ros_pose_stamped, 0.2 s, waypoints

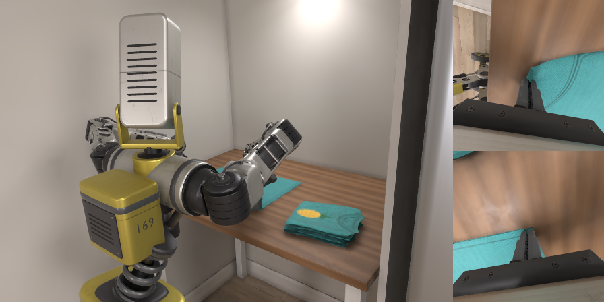R 496 40 815, 1 0 -100, -100 0 -1, 4. L 413 355 815, 1 0 -100, 100 1 1, 3. Base. Camera -463 -694 1424, 70 64 -31, 66 -75 -6
right_pose: {position: {x: 0.4963, y: 0.0396, z: 0.8147}, orientation: {x: -0.707, y: 0.708, z: -0.003, w: 0.002}}
right_gripper: {position: 0.0036}
left_pose: {position: {x: 0.4135, y: 0.3549, z: 0.8147}, orientation: {x: 0.705, y: 0.710, z: 0.003, w: 0.002}}
left_gripper: {position: 0.0033}
base: {forward: 0.0000, left: 0.0000, turn_left: 0.000}

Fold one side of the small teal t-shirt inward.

right_pose: {position: {x: 0.4944, y: 0.0391, z: 0.8177}, orientation: {x: -0.707, y: 0.707, z: -0.001, w: 0.000}}
right_gripper: {position: 0.0006}
left_pose: {position: {x: 0.4119, y: 0.3550, z: 0.8174}, orientation: {x: 0.705, y: 0.710, z: 0.002, w: 0.001}}
left_gripper: {position: 0.0000}
